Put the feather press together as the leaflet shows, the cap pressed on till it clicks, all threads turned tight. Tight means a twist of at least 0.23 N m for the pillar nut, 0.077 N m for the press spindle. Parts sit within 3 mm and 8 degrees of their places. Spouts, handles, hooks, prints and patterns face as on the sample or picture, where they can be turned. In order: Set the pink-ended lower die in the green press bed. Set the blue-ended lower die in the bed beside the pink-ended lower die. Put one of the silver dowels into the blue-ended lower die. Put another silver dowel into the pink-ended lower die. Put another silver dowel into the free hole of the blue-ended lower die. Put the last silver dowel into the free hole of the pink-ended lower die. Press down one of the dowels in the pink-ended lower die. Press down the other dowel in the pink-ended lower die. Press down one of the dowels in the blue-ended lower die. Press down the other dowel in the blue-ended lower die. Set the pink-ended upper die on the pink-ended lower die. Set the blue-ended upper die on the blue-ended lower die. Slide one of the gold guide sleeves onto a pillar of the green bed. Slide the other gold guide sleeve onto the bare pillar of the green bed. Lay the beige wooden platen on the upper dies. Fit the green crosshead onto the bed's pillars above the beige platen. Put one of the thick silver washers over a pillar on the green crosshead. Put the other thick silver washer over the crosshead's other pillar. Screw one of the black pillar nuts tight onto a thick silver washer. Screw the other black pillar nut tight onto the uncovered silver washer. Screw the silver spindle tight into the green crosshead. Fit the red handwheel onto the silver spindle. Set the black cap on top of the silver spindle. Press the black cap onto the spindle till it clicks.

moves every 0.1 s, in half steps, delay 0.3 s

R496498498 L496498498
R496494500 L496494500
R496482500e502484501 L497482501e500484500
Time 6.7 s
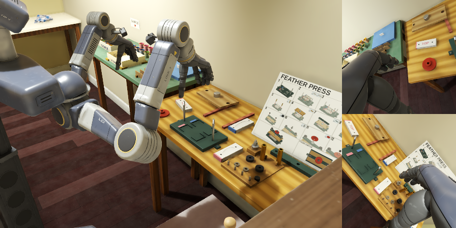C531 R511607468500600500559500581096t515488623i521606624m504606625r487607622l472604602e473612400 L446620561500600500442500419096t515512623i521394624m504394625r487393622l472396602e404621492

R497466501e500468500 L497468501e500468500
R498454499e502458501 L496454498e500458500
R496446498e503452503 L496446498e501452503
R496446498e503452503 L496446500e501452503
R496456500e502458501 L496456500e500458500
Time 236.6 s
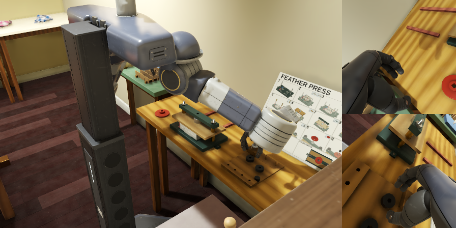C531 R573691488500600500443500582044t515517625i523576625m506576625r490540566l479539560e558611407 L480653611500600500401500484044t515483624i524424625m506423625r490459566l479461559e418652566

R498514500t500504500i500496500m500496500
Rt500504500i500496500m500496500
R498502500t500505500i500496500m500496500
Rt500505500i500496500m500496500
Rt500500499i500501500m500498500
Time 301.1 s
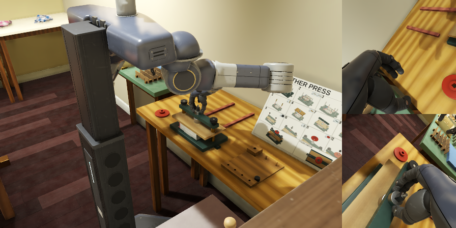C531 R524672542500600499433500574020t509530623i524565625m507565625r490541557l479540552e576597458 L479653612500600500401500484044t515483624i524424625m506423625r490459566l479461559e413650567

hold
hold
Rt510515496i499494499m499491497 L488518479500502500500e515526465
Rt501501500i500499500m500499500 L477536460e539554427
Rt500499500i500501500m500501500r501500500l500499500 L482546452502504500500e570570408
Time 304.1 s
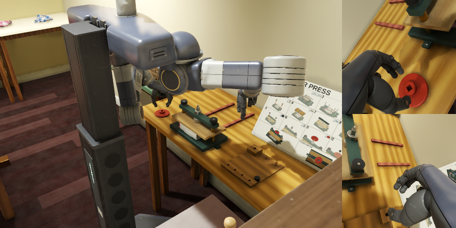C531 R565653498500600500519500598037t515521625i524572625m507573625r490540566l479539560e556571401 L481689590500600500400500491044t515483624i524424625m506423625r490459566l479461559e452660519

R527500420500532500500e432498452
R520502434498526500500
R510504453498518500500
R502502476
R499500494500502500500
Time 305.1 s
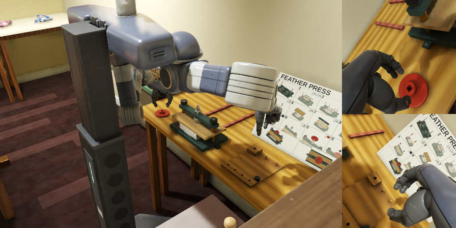C531 R575653474499600500551500586037t515521625i524572625m507573625r490540566l479539560e536568386 L481689590500600500400500491044t515483624i524424625m506423625r490459566l479461559e452660520

L496534502t500496500i500504500m501505500e493498493
L496530502t500497500i500504500m501505500
L498524500t500497500i500504500m500505500
L498518500t500497500i500504500m500505500
Lt500497500i500504500m500505500
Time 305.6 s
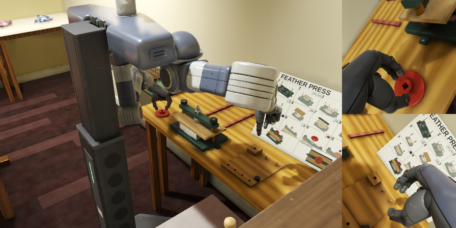C531 R575653474499600500551500586037t515521625i524572625m507573625r490540566l479539560e536568386 L481694590500600500400500492034t515478624i524429625m506429625r490459566l479461559e451660519

L498502500t500497500i500504500m500499500
Lt500496500i500504500
L498502500t500499500i500501500m500502500
Lt501489498i499505499m500508498r500500498l500500499
Lt502480494i498509497m499512496r500500497l501500497
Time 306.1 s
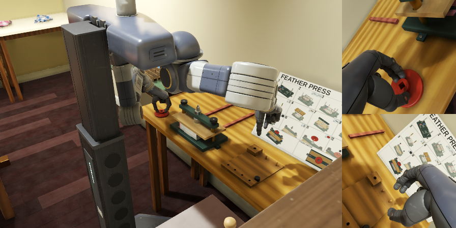C531 R575653474499600500551500586037t515521625i524572625m507573625r490540566l479539560e536568386 L481697590500600500400500492026t515475624i524435625m506433625r490459566l479461559e452659518

Lt502477492i498511496m499511495
Lt501484495i499507497m500508497r500500497l501499497
L498498502t501485496i499508498r500500497
L500478500500506500500l500500498
L506452499500512500500r500500497l500500498
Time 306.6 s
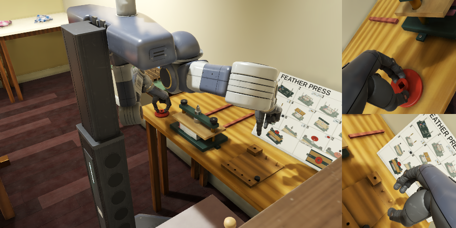C531 R575653474499600500551500586037t515521625i524572625m507573625r490540566l479539560e536568386 L481698590500600500400500492022t515473624i523436625m506436625r490460563l479460556e452659517

L521426492500524498500
L537410485500536498500t501482495i499509497m499509497r500499497l500499498
L548408476500544500500t502479494i499510497m499510496l500499498
L553412469498548500500t502477492i498511496m499511495r500499498l500499498
L558418459498550500500i498511496
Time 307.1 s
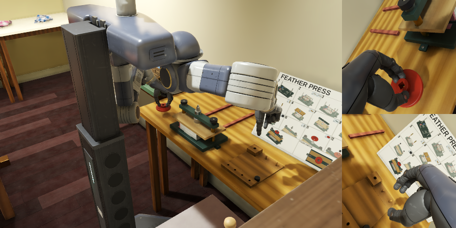C531 R575653474499600500551500586037t515521625i524572625m507573625r490540566l479539560e536568386 L486683588500600501400500510022t515473624i524436625m507436625r490459559l479460553e444662527

L561424451498550500500r499499499e468480630
L565432444498552498500e486468631
L566440436498552498500e502454635
L567450428498552498500e517440630
L565458421498550498500e538434614
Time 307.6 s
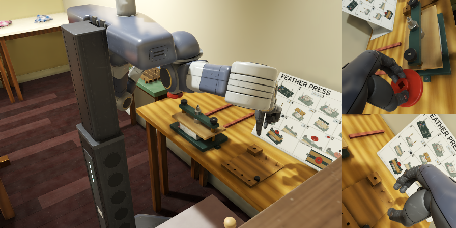C531 R575653474499600500551500586037t515521625i524572625m507573625r490540566l479539560e536568386 L502661577500600500416499554021t515473624i523436625m506437625r490458557l478459551e434658561

L560470415498548498500e565446578
L556480409498548498500e582462545
L546494410498542498500e577476519
L532506416498534498500e560488501
L515520441498524498500
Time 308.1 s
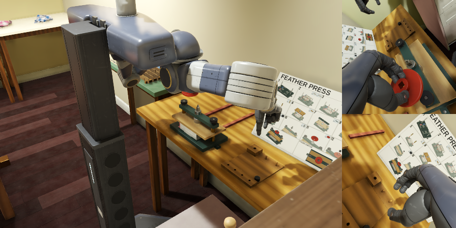C531 R575653474499600500551500586037t515521625i524572625m507573625r490540566l479539560e536568386 L519652555499600500451499587021t515473624i523436625m506437625r490458557l478459551e448643587

L503528470498514498500
L499520490498506498500
L498508500t501478493r500499499
hold
hold
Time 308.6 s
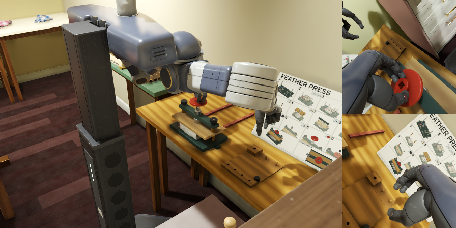C531 R575653474499600500551500586037t515521625i524572625m507573625r490540566l479539560e536568386 L524656541500600500469500595021t515473624i523436625m506437625r490458557l478459551e456643586

L496506502500498498500
L494514501500498496500
L494516499
L496514500
L498512502
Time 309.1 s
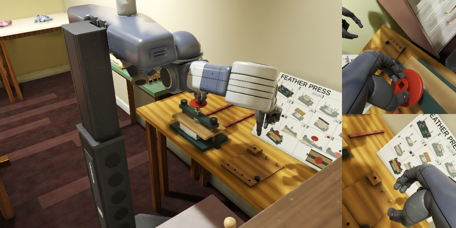C531 R575653474499600500551500586037t515521625i524572625m507573625r490540566l479539560e536568386 L524658542501600500468501595022t515473624i523436625m506437625r490457556l478459551e454644584

L498508502
L498504500
L498504500
L498504500
L496504500
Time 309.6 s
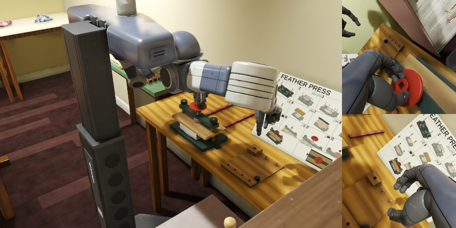C531 R575653474499600500551500586037t515521625i524572625m507573625r490540566l479539560e536568386 L524661542502600500468501595022t515473624i523436625m506437625r490457556l478459551e452646583

hold
hold
hold
L498510500500502500500t500478493
L498520500
L498518500
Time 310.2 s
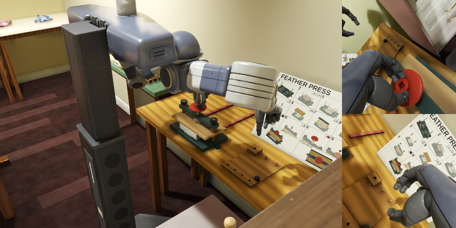C531 R575653474499600500551500586037t515521625i524572625m507573625r490540566l479539560e536568386 L523662542502600500468501595022t515473624i523436625m506437625r490457556l478459551e452646582

L498508500
L498502500
hold
hold
R497522492500488498500t500503499m499498499 Lt501488497i499505498m500506498
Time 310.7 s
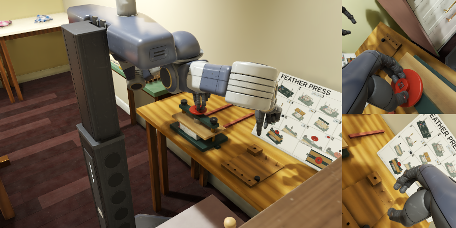C531 R575653474499600500551500586037t515521625i524572625m507573625r490540566l479539560e536568386 L524666541501600500469501595022t514473624i523436625m506436625r490457556l478459551e451647581

R498546482500474500500t501508499i500498500m499496499r500501499l500500499 Lt499500500i500500501m500501500
R498562472500462500500t500503500i500500501m500499500r500501500l501500500e486590479 L498498500t500502500i500499500m500499500
R497568470500452500500t500506499i500497500m500497500r500500499l500500499e480610478 Lt500503500i500498500m500497500
R495574467500444500500t500496500i500501500m500501500r500500501l500500501e487606491 L496488502t500503500i500496500m500496500
R495580465500438498500i500501500 L493468505500496498500t500505500i500493500m500493500r500501502l500501502
R495580467500440498500t500495501i500501500 L484458523500486500500t501504500m500494500r500503503l500501504
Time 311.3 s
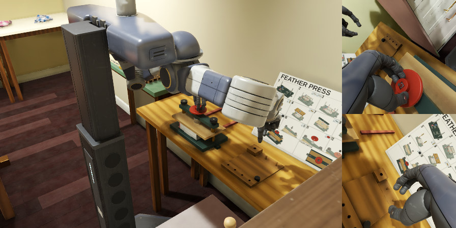C531 R575664469499600500531500595031t515526624i524572626m506571625r490541565l479539559e533586382 L524666541501600500469501595025t514475624i524435625m506435625r490457556l478459551e451648581

R495572469500450498500 L465458553500472500500t501502500i500496500r500502506l500501503
R496558478498464498500e517536518 L451464576500460500500r500501504l501501505e436506494
R495540488498478498500e517520514 L442472585500452500500l501501504e429510486
R496524496498490500500 L440478589500448502500r500500502l501501504e430512478
L440484589500444502500r500500502e425504483
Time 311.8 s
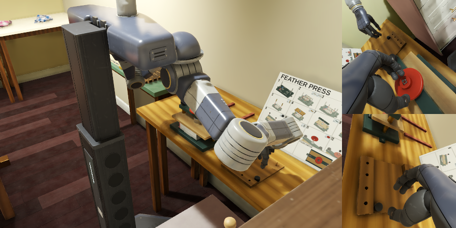C531 R574685461500600501482499598035t515522624i524572625m506572625r490540566l478539560e533606385 L519657549502600500455501589037t515480624i524428625m506427625r490460561l478460555e444648582

L442486589500444502500r500500502e429500482
R498498500500500498500 L442488591500444502500r500500502e440502475
L442490591500442502500r500500502e440494479
L440492591500442502500e445494481
L440494591500444500500e460498478
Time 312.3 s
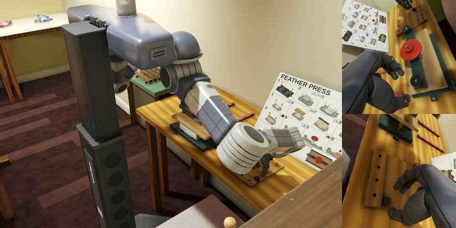C531 R574689460500600500475500597035t515522624i524572625m506572625r490540566l478539560e535607386 L503652574501600500417501556038t515480624i524427625m506427625r490460564l479461559e425649575

L442498591500448500500e472500477
L444500587502452502500e488504481
L449504578502458502500e495506486
L458508561500468500500e495504488
L470510542500478500500
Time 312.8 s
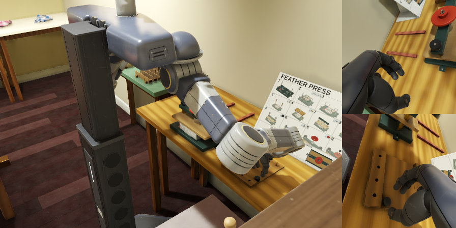C531 R574689460500600500475500597035t515522624i524572625m506572625r490540566l478539560e535607386 L488650599501600500400501507038t515480624i524427625m506427625r490460566l479461559e415649569

L484510525500488500500
L493506509
hold
hold
hold
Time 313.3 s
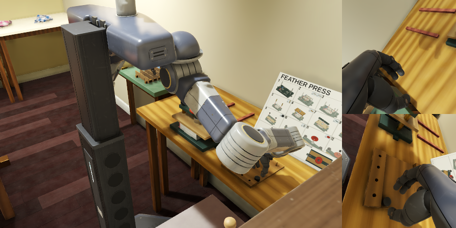C531 R574689460500600500475500597035t515522624i524572625m506572625r490540566l478539560e535607386 L480653611500600499401500484038t515480624i524427625m506427625r490460566l479461559e414650567

hold
R500514498t500506500i500495500m500496501
R500530498
R500534498t500506500i500495500m500496500
R498530498t500505500i500495500m500494500
R498522500t500504500i500495500
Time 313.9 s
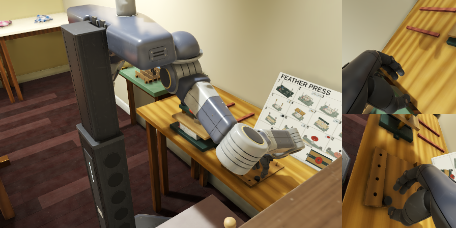C531 R574692460500600500475500597028t515526625i524568625m506569626r490540566l478539560e535609386 L480653611500600500401500484038t515480624i524427625m506427625r490460566l479461559e414650567

R498514500t500504500i500495500m500495500
R498506500t500504500i500495500m500494500
Rt500499500i500501500
Rt500499500i500501500m500495500
Rt500502499i500498499m500499499
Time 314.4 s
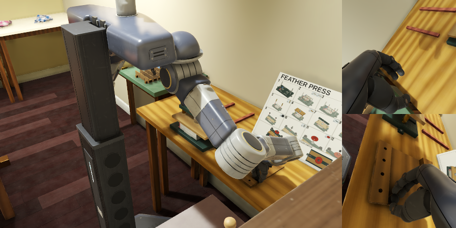C531 R574698460500600500475500597017t515531625i524562626m506562626r490540566l478539560e535613388 L480653611500600500401500484038t515480624i524427625m506427625r490460566l479461559e414650567

Rt501511497i499494498m500497498r500500499l500500499
Rt501516496i499492498m500495498r500500497l501500497
R498500500t501516495i499492498m500494497
Rt502516495i498491498m500493497r500500497l501501497
Rr500500497l501501497
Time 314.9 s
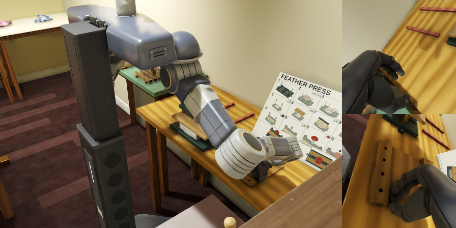C531 R574698460500600500475500597013t515532624i524562625m506559625r490540566l478539560e534613388 L480653611500600500401500484038t515480624i524427625m506427625r490460566l479461559e414650567

Ri498490497r500500497
Rt502516495r500500497l500500498
Rt502517495r500500497l500500498
Rm499493497l500500498
Rt502518494i498490496r500501498l500501498
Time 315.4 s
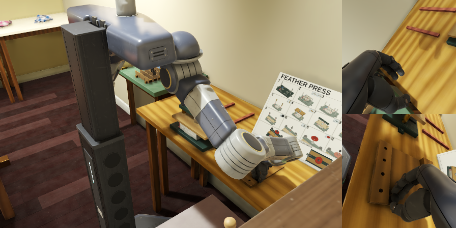C531 R574698460500600500475500597012t515533624i524561626m506558625r490540560l479540555e534613388 L480653611500600500401500484038t515480624i524427625m506427625r490460566l479461559e414650567

Rl500501498
Rm500493497r499501498
R496490504t503519493i498489496r499501499l500501499
R493470511m500492496e507478495
R481452528i498488496r500502499e512466495
R467442551t503520493e518464498
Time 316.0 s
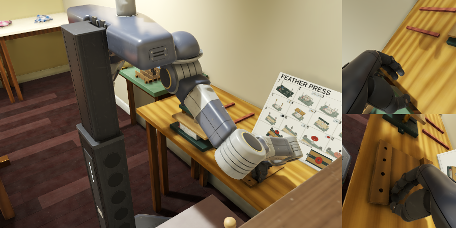C531 R574698460500600500475500597012t515533624i524561625m506558625r490541557l479541551e534613388 L480653611500600500401500484038t515480624i524427625m506427625r490460566l479461559e414650567

R456442568e526466504
R451446578e535468511
R451450580e542472520
R451452580e550474529
R449452580e557472539
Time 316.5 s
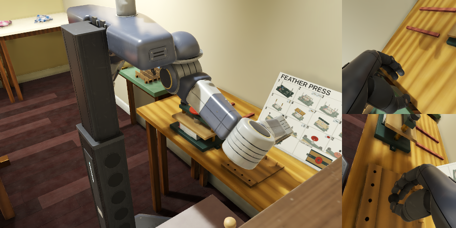C531 R565683475500600500475500597011t515533624i524561625m506558625r490543556l478542551e541603388 L480653611500600500401500484038t515480624i524427625m506427625r490460566l479461559e414650567

R449454580e562470548
R449456580e563474556
R449458582e564480568
R449458582e562486576
R447458582e559490586
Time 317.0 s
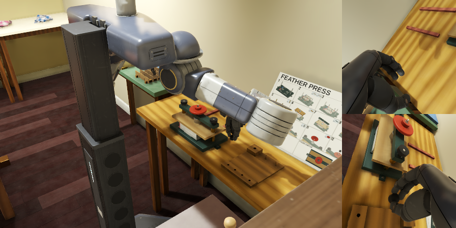C531 R552671497500600499475501597011t515533624i524561625m506558625r490543556l478542551e556595399 L480653611500600500401500484038t515480624i524427625m506427625r490460566l479461559e414650567

R447460582
R446462584
R446466584
R448470584e530504613
R449478580e520506610
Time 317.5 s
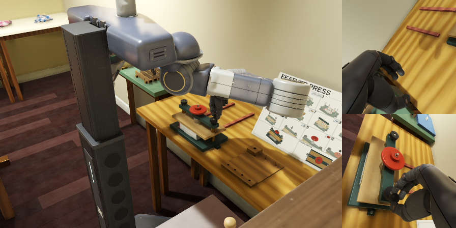C531 R538660520500600500474500597011t515533624i524561625m506558625r490543556l478542551e572593423 L480653611500600500401500484038t515480624i524427625m506427625r490460566l479461559e414650567

R453490572e511508599
R463504553e503512575
R479518530
R493520509i497487496m500492497
R498510500
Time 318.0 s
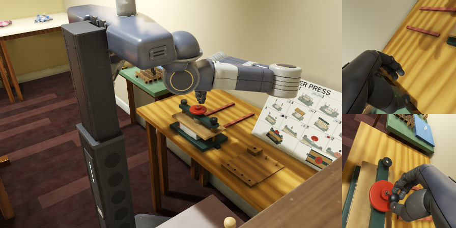C531 R525656540500600499475501597011t515533624i524561625m506558625r490543556l478542551e577595451 L479653612500600500401500484038t515480624i524427625m506427625r490460566l479461559e414650567

hold
hold
hold
hold
hold
R500498496
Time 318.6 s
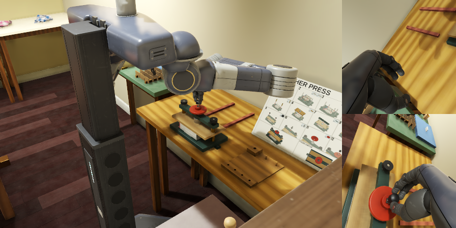C531 R524658542500600500475500597012t515533624i524561626m507558625r490543556l478542551e576597453 L479653612500600500401500484038t515480624i524427625m506427625r490460566l479461559e414650567

hold
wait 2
R498504496498500502500
R498508496
R498508498
R498508498
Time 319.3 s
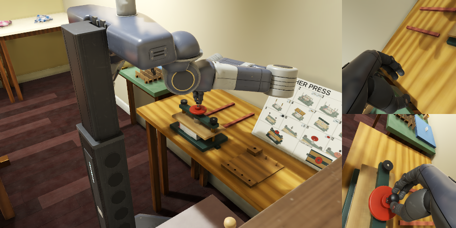C531 R525658542500600500475500597012t515533624i524561626m507558625r490543556l478542551e576597453 L479653612500600500401500484038t515480624i524427625m506427625r490460566l479461559e414650567

hold
R500504496
R500504498
R500504498
hold
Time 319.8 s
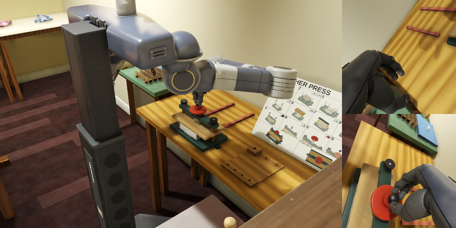C531 R525661542499600499475501597012t515533624i524561626m507558625r490543556l478542551e576599453 L479653612500600500401500484038t515480624i524427625m506427625r490460566l479461559e414650567

hold
hold
R498502498t501510497i499493498m500496498
R498504498498500500500t499500500i500499500m500499500
Rt500499500i500502500m500502500
Rt500498500i500503500m500503500
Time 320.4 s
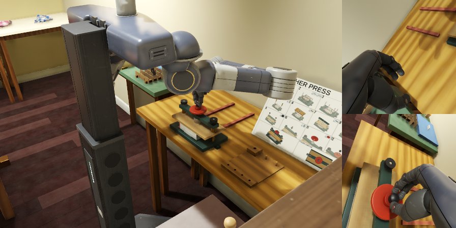C531 R525661542499600499475501597012t515533624i524561626m507558625r490543556l478542551e576599453 L479653612500600500401500484038t515480624i524427625m506427625r490460566l479461559e414650567

R500498498t500497500i500504500m500504500
R500496498502500500500t500494500i500506500m500508500r500499502l500499501
R500490498t500496500i500503500r500500504l500499503
R498484498502500500500r500499504l500499503
R498482502502500498500r500498506l501498506
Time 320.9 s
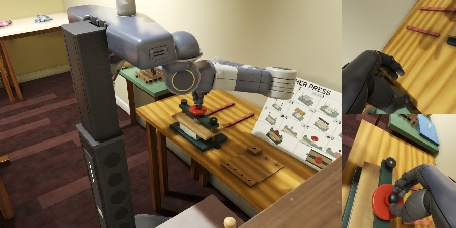C531 R525662542499600498475502597019t515529625i524565626m507562625r490543556l478542551e576599453 L479653612500600500401500484038t515480624i524427625m506427625r490460566l479461559e414650567

R495482506r500498505l500500503
R493488515502500500500r500500503l500500503
R492494521r500500502l500500502
R492498519r500500502l501499503
R495502514l501500501e498496520
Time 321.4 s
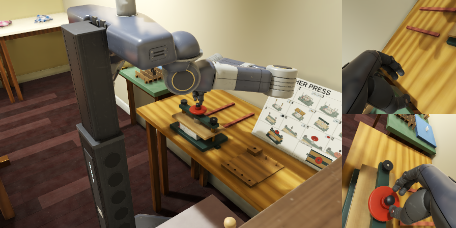C531 R524658543500600500475500597027t515526624i524568626m507568625r490541564l478540557e576598455 L479653612500600500401500484038t515480624i524427625m506427625r490460566l479461559e414650567

R495506508l501500501
R498508500
R498508496
R500512496
R500516498
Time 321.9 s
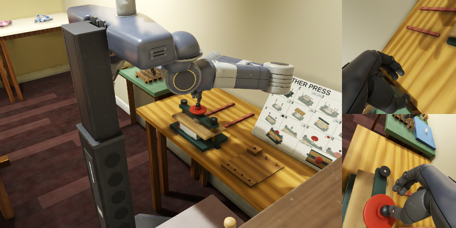C531 R523658548500600500475500597027t515526624i524568626m507568625r490541566l479539559e576598459 L479653612500600500401500484038t515480624i524427625m506427625r490460566l479461559e414650567

R500522496
R500526496t501500500
R500530496
R500532496
R500532496
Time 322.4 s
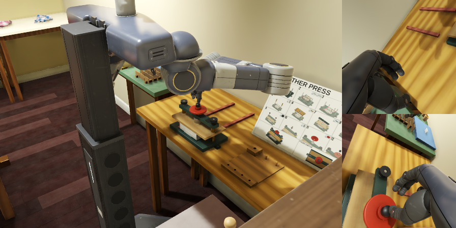C531 R523659548500600500475500597027t514526624i524568626m507568625r490541566l479539560e576598459 L479653611500600500401500484038t515480624i524427625m506427625r490460566l479461559e414650567

Rt502501502
Rt503501502
hold
R502532496t504501502
R502526496t504496502i500504500m500504500
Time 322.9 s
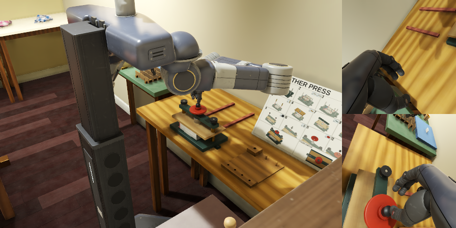C531 R523659548500600499475501597027t513526624i524568626m507568625r490541566l479539560e576598460 L479653611500600500401500484038t515480624i524427625m506427625r490460566l479461559e414650567

R502500496t505487501i500512499m500512500
R503472494t505485501e503484488
R507454495504502500500t503485500e505474484
R513458485504504500500t498497499e504478476 L496496496502500500500
R535478469502510500500e507486448
R558492453500516500500t497503499e505492422
